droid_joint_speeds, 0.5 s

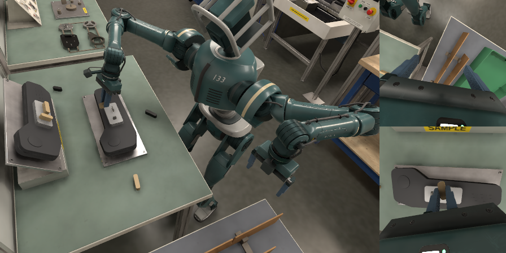R joints 108 60 -100 120 -94 82 59, 447 -236 139, 30 0 -95, 3 -100 1, 15. L joints 47 121 -27 128 121 -95 20, 238 415 222, 0 0 -100, 0 100 0, 110. Torso joints 383. Base. Camera 738 535 881, -49 -47 -73, -76 63 11

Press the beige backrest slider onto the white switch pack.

[-0.07, -0.28, -0.02, 0.09, -0.11, 0.09, 0.80, 1.00, 0.00, 0.00, 0.00, 0.00, 0.00, 0.00, 0.00, 0.00, 0.000, 0.000, 0.000, 0.000]
